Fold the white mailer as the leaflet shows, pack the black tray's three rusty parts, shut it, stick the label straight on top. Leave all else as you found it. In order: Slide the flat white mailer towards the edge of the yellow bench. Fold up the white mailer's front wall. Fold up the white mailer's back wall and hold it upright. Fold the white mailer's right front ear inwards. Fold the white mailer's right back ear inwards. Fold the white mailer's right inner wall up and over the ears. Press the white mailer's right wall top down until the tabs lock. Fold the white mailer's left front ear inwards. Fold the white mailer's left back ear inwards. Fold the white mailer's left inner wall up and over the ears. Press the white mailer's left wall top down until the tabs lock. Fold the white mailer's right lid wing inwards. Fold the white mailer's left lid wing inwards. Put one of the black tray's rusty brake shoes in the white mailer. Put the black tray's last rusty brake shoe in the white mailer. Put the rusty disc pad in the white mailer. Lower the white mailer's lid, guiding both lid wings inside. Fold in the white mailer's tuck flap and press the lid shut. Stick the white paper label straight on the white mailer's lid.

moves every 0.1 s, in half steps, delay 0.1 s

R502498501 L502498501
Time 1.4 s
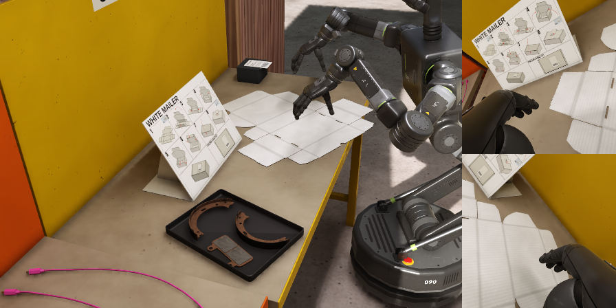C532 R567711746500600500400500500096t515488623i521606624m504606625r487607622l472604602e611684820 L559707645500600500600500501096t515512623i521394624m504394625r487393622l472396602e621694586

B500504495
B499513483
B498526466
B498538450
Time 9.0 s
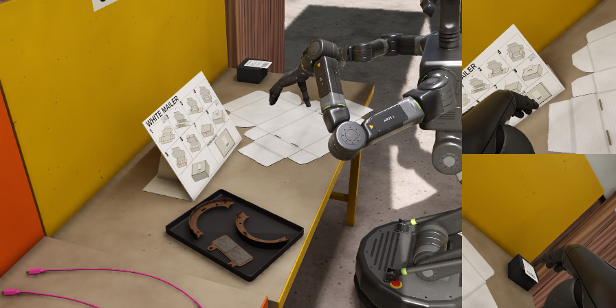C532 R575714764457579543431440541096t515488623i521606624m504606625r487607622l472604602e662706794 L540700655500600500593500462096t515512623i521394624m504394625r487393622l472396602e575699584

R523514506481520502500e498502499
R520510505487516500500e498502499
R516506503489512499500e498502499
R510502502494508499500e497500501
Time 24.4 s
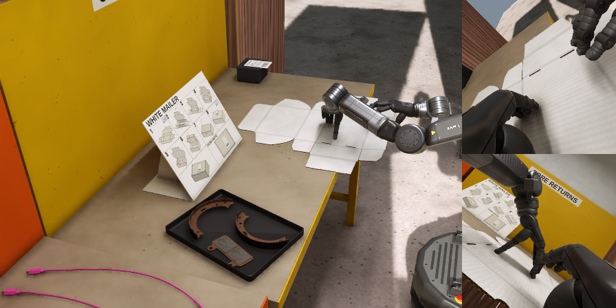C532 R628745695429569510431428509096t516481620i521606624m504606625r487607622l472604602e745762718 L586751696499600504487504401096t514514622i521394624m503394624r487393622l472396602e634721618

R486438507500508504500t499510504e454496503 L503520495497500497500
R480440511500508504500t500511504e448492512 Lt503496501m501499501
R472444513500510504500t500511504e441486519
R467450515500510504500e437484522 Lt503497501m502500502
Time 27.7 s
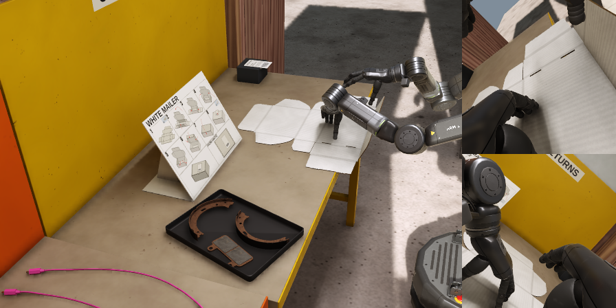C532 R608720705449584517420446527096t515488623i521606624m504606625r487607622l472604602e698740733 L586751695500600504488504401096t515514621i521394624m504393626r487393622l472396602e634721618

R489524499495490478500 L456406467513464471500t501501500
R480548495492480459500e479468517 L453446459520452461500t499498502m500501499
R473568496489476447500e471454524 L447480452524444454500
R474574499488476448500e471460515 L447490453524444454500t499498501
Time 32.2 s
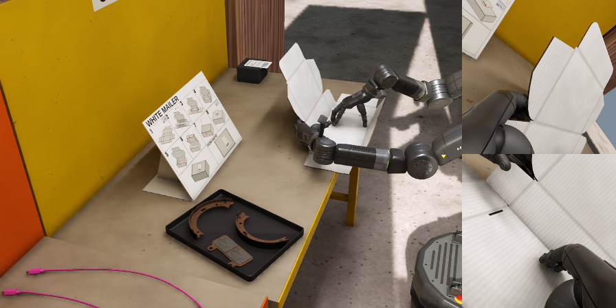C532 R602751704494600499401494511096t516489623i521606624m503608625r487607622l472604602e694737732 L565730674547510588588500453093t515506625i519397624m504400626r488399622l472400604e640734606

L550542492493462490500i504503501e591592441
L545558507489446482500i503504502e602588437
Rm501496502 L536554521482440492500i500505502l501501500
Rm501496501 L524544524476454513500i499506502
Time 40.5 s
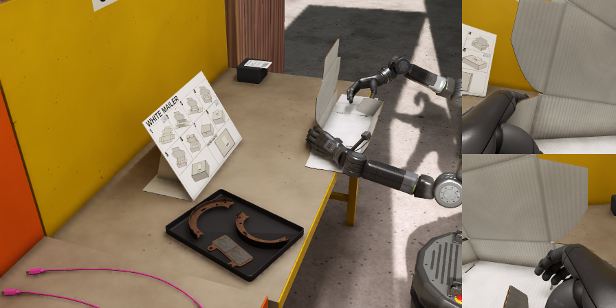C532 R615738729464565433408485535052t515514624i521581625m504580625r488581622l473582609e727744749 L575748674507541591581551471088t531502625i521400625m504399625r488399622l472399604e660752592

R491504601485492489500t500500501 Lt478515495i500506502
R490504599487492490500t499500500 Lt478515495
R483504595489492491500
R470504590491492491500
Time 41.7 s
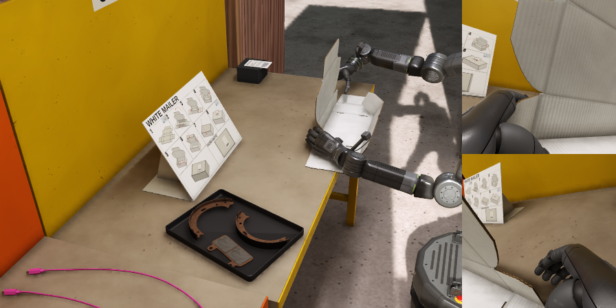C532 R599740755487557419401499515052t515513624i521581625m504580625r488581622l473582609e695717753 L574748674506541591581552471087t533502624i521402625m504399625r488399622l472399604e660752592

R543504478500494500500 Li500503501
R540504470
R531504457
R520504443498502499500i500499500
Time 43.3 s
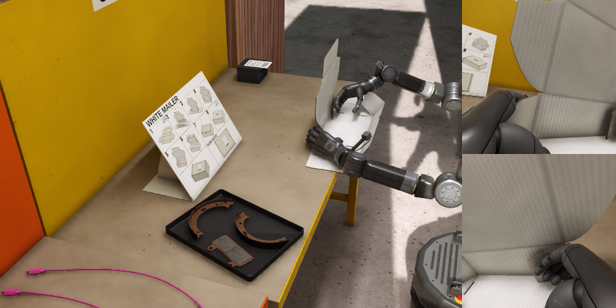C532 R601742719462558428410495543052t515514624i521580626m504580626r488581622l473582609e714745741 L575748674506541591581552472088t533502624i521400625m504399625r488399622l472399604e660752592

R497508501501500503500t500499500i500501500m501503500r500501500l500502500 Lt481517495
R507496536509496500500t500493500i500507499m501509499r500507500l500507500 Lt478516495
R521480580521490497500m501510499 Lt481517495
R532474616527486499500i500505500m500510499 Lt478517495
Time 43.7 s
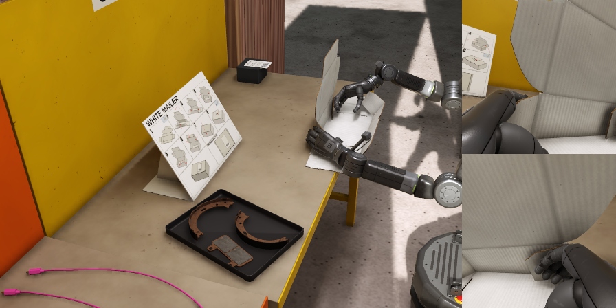C532 R602742723465561429409495541060t515510624i521585625m505584625r488585622l472588609e714744743 L575748674506541591581552471088t533502624i521400625m504399625r488399622l472399604e660752592

R545484622527484504500
R564496611531484510500m499500500
R581498592540488514500m499496501
R595500561546492519500 Lt481517495
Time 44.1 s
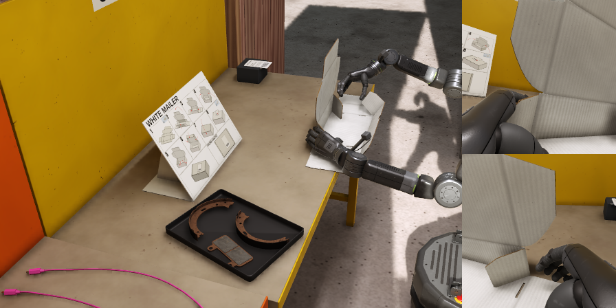C532 R613739746469574440406484529067t515507624i521588625m504591625r488587622l473589609e721737755 L574748674506541591581551471088t534502624i521400625m504399625r488399622l472399604e660752592

R602502536551496523500 Lt478516495
R604504517553500524500 Lt480517495
R605506511553500524500 Lt481517495
R605516506549498527500
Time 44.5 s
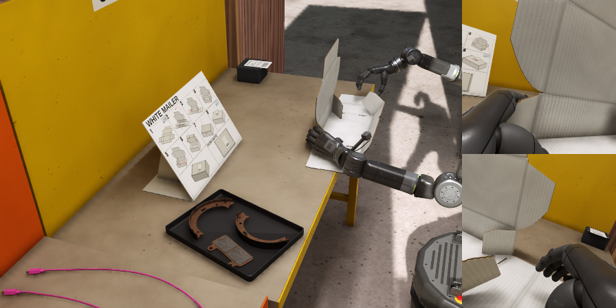C532 R633740754457584469410460518066t515506624i521588625m504588626r488588622l473589609e745737760 L575748674506541591581551471087t533502624i521400625m504399625r488399622l472399604e660752592

R602532503546496530500e647492468
R586546500536494527500e625506449
R563554498525494522500e591502456
R546560497515494520500e570482477 Lt481517495
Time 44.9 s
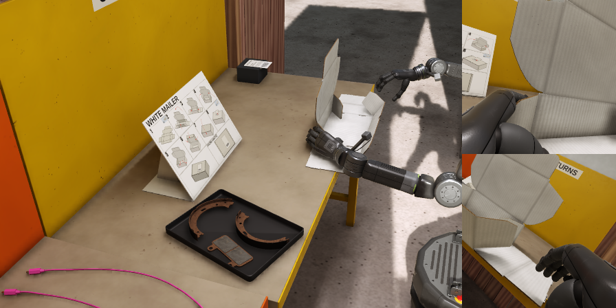C532 R652746755441580491420441500066t515506624i521588626m504588626r488588622l473589609e773735755 L575748674506541591581552472087t533502624i521400625m504399625r488399622l472399604e660752592

R535566501510494516500e550484483
R519576507506496511500e517536448
R498580510502496510500
R477570511499494511500
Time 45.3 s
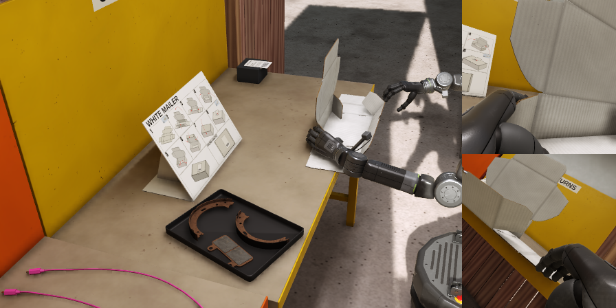C532 R658759755433574494426433494066t515506624i521588626m504588626r488588622l473589609e783736748 L575748674506541591581552472087t533502624i521400625m504399625r488399622l472399604e660752592

R458550514501496512500
R445528519501498512500
R445500519499500511500
R462456516498506504500
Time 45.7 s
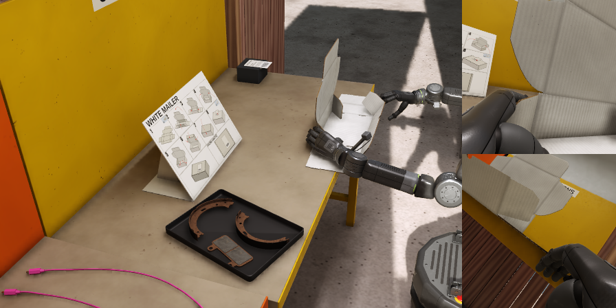C532 R650768758427568492433427492066t515506624i521588626m504587626r488588622l473589609e772751736 L575748674506541591581552471087t533502624i521400625m504399625r488399622l472399604e660752592

R479424508499510497500e516450571
R487414499500510496500e529424595 Li501504501
R489422491497510497500e518438572
R486426478495508496500m500501499e493492515 Li502504501
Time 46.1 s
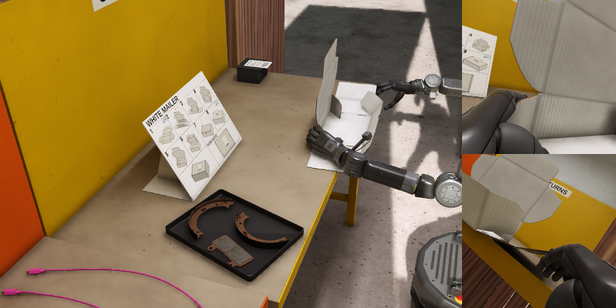C532 R646754759427568496432427496066t515506624i521588626m504587626r488588622l473589609e772744746 L575748674505541591581552473087t533502624i520400625m504399625r488399622l472399604e660753593

R485432467494508493500e470540464
R482436459492510490500e450562442
R480438449490516489500e431568431
R476442436487522490500e411570415 Li502504501
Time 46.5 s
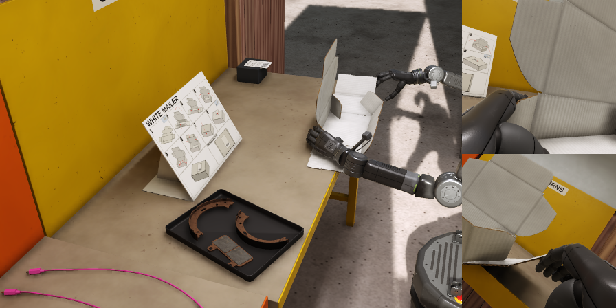C532 R643741752430572498428430504065t515506624i521586626m504588625r488588622l473589609e767748744 L575748674505541591581552472087t533502624i521400625m504399625r488399622l472399604e660753592

R474458422484534491500e398574378
R473474411480540495500e406562360
R478488404473540505500e442542363
R480496405472536513500i500501500e473526373 Li502503501
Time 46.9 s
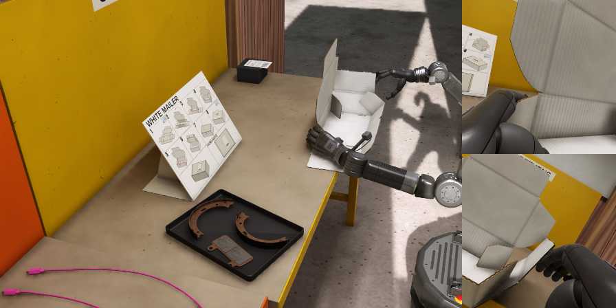C532 R639732737433574505430435529066t515506624i520587625m504588625r488588622l473589609e749761722 L575748674505541591581552472087t533502624i521400625m504399625r488399622l472399604e660753592

R475502411476540513500e470514354
R468500421483544508500i502502500e455502349
R473500444493530501500i504502500e463494397 Li503505502
R478502466498510499500e483496461 Li504506502
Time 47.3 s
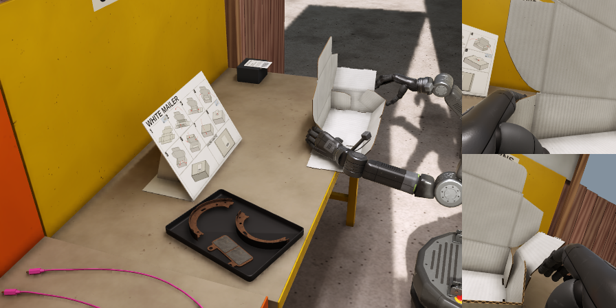C532 R637731724430570515450437559067t515506624i514588625m503589625r488588622l473589609e742765693 L574748674505540591581551473090t535503624i520398625m504399625r488399622l472399604e660753592

Ri508500500e496500500
Li504509502
Ri509500501
Ri509500501 Lt479515496
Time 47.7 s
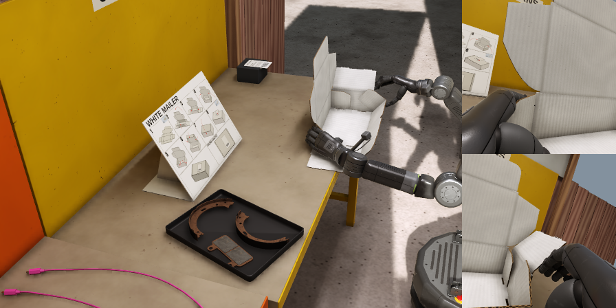C532 R636731722430569517452437561067t515506624i515588624m503589625r488588622l473589609e740764687 L574748674505540591582551473090t535503624i520398625m504399625r488399622l472399604e660753592

Ri509500501 Li505509503
Ri510500501
Ri510499501 Li505511503
Ri510499501 Lt477515495i505513503
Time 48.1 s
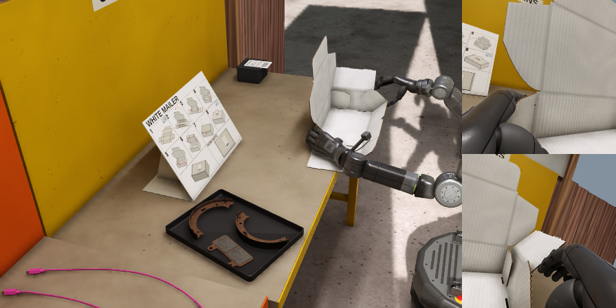C532 R636731722430569517452437561066t515506624i517588625m504588625r488588622l473589609e740764687 L574748674505540591582551473091t536503624i520395624m504399625r488399622l472399604e660752592

Ri510499501 Lt479515496i505514503
Ri511500500 Lt475514496i505514503
Ri510502500 Lt475514496
Li505514503
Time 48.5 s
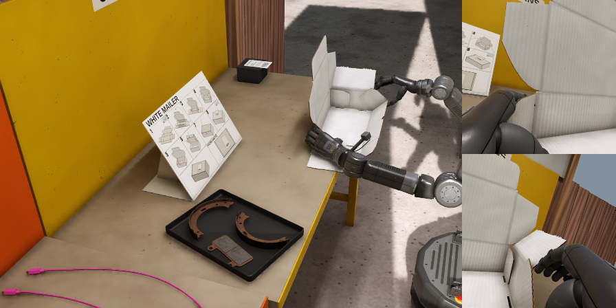C532 R636731721430569516452437561064t515506624i524583626m504588625r488588622l473589609e740764687 L574748674505540592582550473090t536504624i521398625m504399625r488399622l472399604e660753592

Ri505504500 Lt480515496
Ri504505500 Lt477514495
Ri502506500 Lt478514495i501510502
R496504505504480500500i501507500e517506567 Lt476514496
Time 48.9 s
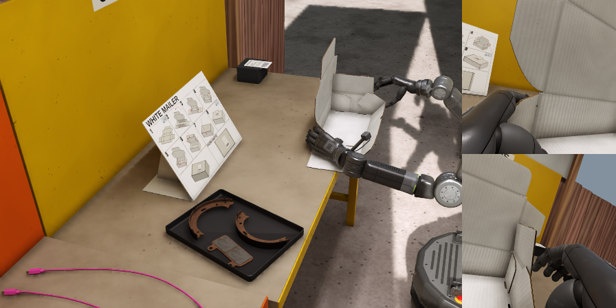C532 R635731721430570516451437560065t515506624i528584626m504588625r488588622l473589609e740764688 L574748674506540591582551472089t535503624i523401626m504399625r488399622l472399604e660752592

R501506518508460502500i500507500 Lt479514496
R506508531510446502500i500507499 Lt477514496i501509502
R508508539511442501500i499506499
R506504540511442501500i498504499 Li500509502
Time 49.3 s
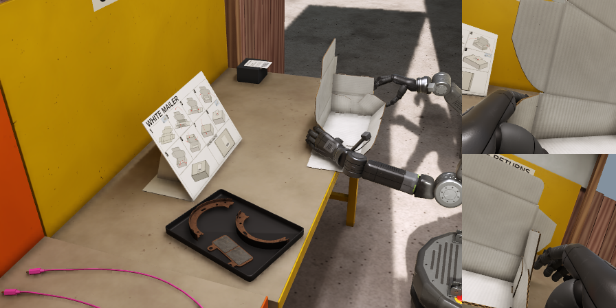C532 R636732724427568501438434542067t515506624i527589625m504588625r488588622l473589609e747764709 L574748674506540591581551472089t534504624i523401626m504399625r488399622l472399604e660752592

R500502538508446497500i496501500
R494502532503462497500i495497500 Lt481514496
R485502524i497496500 Lt478514496i499509502
R484504510500498500500 Lt476514495i499508501
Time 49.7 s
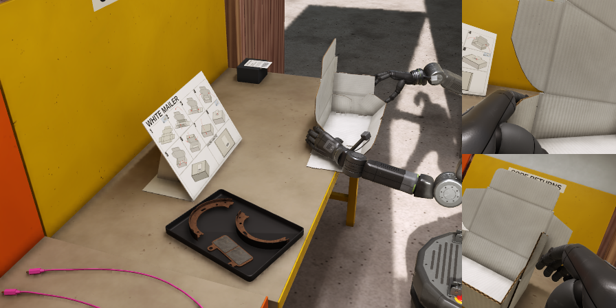C532 R636732730430570482428433518067t515506624i522590625m504588625r488588622l473589609e757749745 L574748674507541591581551471089t535504624i523401626m504399625r488399622l472399604e660752592

Ri500498500
Lt481514496
R497502501 Lt479514496
Lt480514496
Li499506502
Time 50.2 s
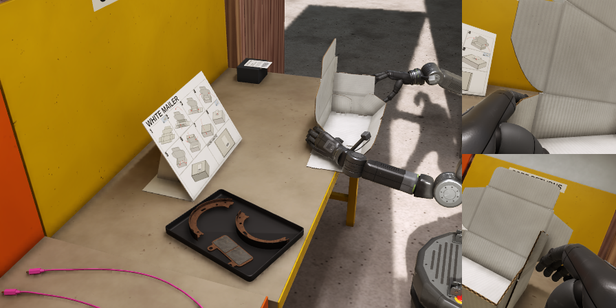C532 R634733731430569482428433518066t515506624i521587625m504588625r488588622l473589609e756748747 L574748674507541591581551471088t534503624i521401625m504399625r488399622l472399604e660752592

Lt476514496
R497502503 Lt477514496
Lt480515496i500507501
Lt479515496
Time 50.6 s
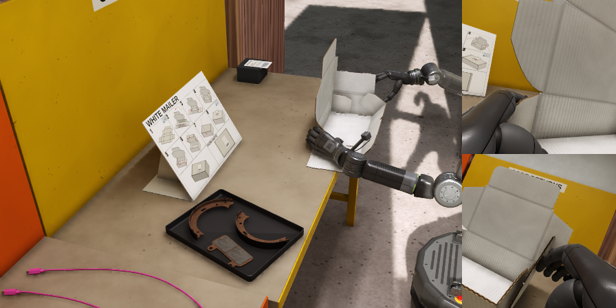C532 R634733731430569482428433518066t515506624i521587625m504588625r488588622l473589609e755748747 L575748674507541591581551471089t534503624i521400626m504399625r488399622l472399604e660752592

R497502501
Lt476514495i500505501
Lt477514495
R499502497499502497500
R504512486496514494500 Lt478515496i501505501
R508520473493532490500e483562398 Li501504501
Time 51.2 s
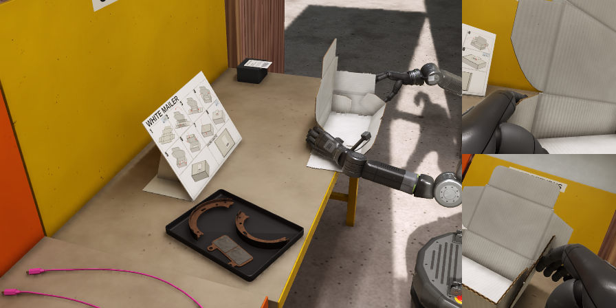C532 R634733731431570482428433518066t515506624i521587625m504588625r488588622l473589609e755749746 L575748674507541591581551471088t534503624i520401625m504399625r488399622l472399604e660752592

R502522466490550489500e457582339
R492514465487562490500i500499501e431574305 Lt477514495
R486510467485564493500e426548316 Lt481515495
R485504471490558498500e442518363 Li500504501
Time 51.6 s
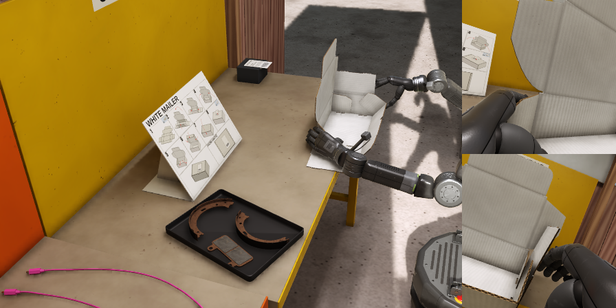C532 R635737726432573498433439543067t515506624i521589625m504588625r488588622l473589609e748762719 L575748674507541591581551471088t534503624i521400625m504399625r488399622l472399604e660752592

R482496481495540502500e457502441 Lt479515496
R476486495501518503500i500497500e467496509 Lt479515496
R480486504i501498500e477496536
R487492505502498501500e487498523 Li501503501
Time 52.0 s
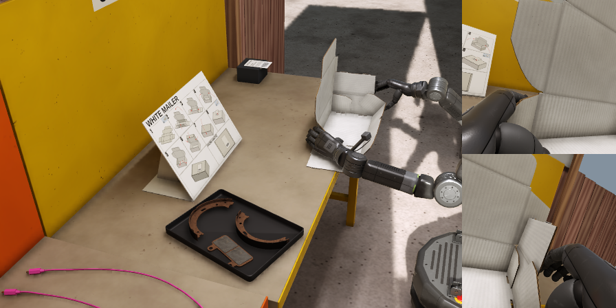C532 R632736723433573515449441563066t514506624i520586626m504588625r488588622l473589609e739764704 L575748674506541591581551471088t534503624i521400625m504399625r488399622l472399604e660752593

Ri501502500e497500507 Lt480515496
hold
Ri501503499
R494496499i501504499 Lt479515496
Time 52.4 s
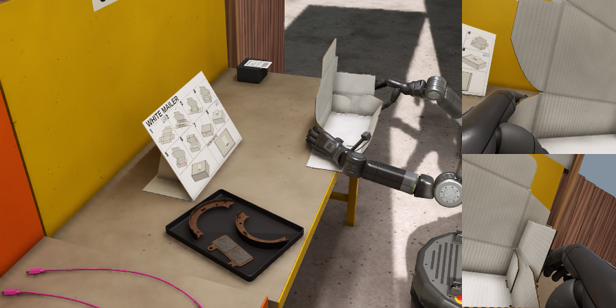C532 R631735723433573515449441562066t514505624i521584626m504588625r488588622l473589609e737764707 L575748674507541591581551471089t535503624i521399625m504399625r488399622l472399604e660752592

R484486501503498499500e479494528 Lt476515495
R474476504505498498500t501502500i501504500e462488549
R464478507506502496500t502502500e452484557
R463486509508500497500e459480560
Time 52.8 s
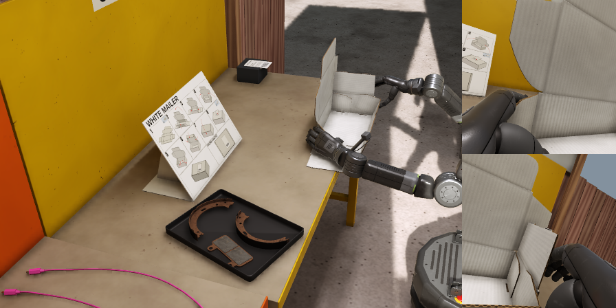C532 R628732724434573516448440561068t514505624i521588625m504588625r488588622l473589609e734763711 L575748674506541591581551471089t535503624i521399625m504399625r488399622l472399604e660752592

R472492503517490501500t503503501e489482567 Lt477515496
R484494492525474503500t504504501e516482576 Li501505501
R487492485526456496500e519468597
R487490485520450489500t503505500i501498500r500498500l500498500 Li502504501
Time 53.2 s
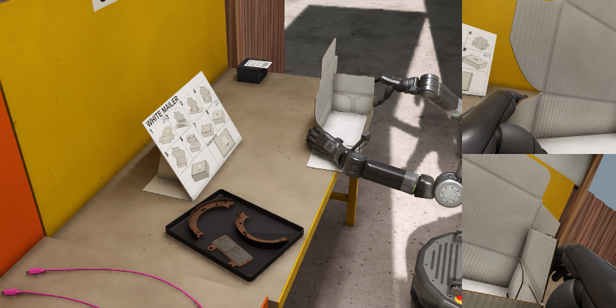C532 R624731724432571519443433547070t514504624i520589625m504588625r488588622l473589609e731759724 L575748674507540591581551472088t534503624i521400625m504399625r488399622l472399604e660752592

R490492489513466491500t502509500i501495500m500498500r500495500l500495500 Lt476515495
Rt500508500l500496500
Rt500509500i502496500m500498500r500496500l499499499 Lt477515495
R496498494499496502500i502496500m500498500l499501498 Lt475514496
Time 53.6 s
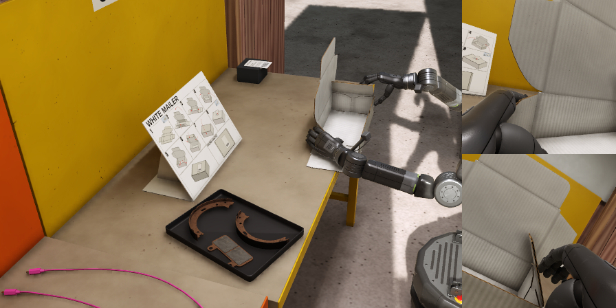C532 R623730722433574512432433531067t514504624i519587625m504586625r488583622l474581611e732753737 L575748674507541591581551471089t535503624i521399625m504399625r488399622l472399604e660752592

R495498496t501509500 Lt476514496
Ri502495500r500499500
Rt501507500i502497500 Lt481515496
R490502493509480489500t501506500m500501500 Lt477515495
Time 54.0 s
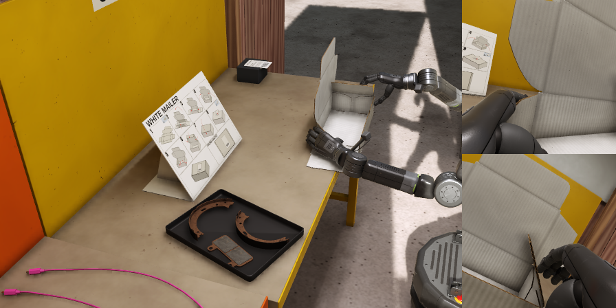C532 R623730722433573511432433530066t514504624i519586625m504585625r488581622l473582609e732753738 L575748674507540591581551472089t535503624i521400625m504399625r488399622l472399604e660752592

R483506488522454475500t501505501i502498501
R483514485535448463500 Lt476515496
R487520485543458460500t502505500 Lt476514496
R494522489547468455500t501508500i501497500 Lt477514496
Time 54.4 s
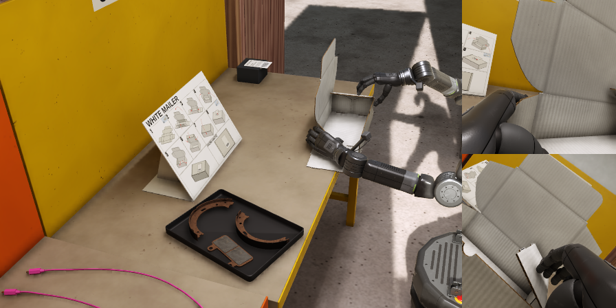C532 R621732720444582508417444501068t515503624i520586625m504586625r488581622l473583609e729744750 L575748674506541591581551471089t535504624i521400625m504399625r488399622l472399604e660752592

R502520496543470454500t500510500i501496500m500499500 Lt480514496
R507518508535462452500 Lt479514496
R510514518525452454500t498506500i501493500m500497500r500498500l500498500 Lt480514496
R499512526516442461500r500497500 Lt479514496
